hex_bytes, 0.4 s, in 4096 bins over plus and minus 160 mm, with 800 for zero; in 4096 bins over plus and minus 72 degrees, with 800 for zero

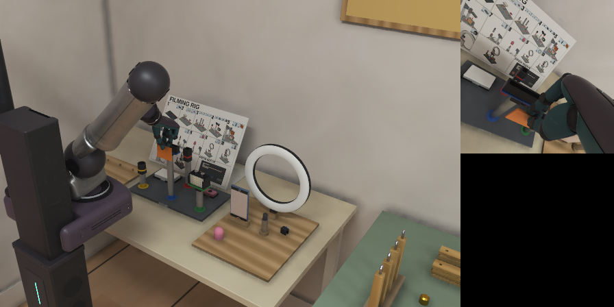R -213 773 1496, 1 100 2, 63 -2 78, 0, tips 15 37 124, 24 49 125, 7 50 126, -10 43 56, -22 42 51. Base. Camera 1781, 1 47 88, 100 -2 0

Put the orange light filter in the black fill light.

47B97C8327F680781BFFF80080080080780C800800800800800800800800800800800800800
